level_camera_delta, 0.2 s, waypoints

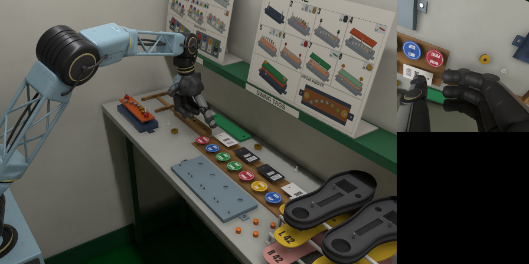R -28 710 1320, 10 99 2, -75 7 66, 47, tips 0 -96 175, 30 -26 142, 0 -26 141, -30 -26 141. Base. Camera 783, 0 51 86, 100 1 0

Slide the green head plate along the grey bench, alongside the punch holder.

R523510471499468501499t500501500i500499496m500499496r500500496 B500500500
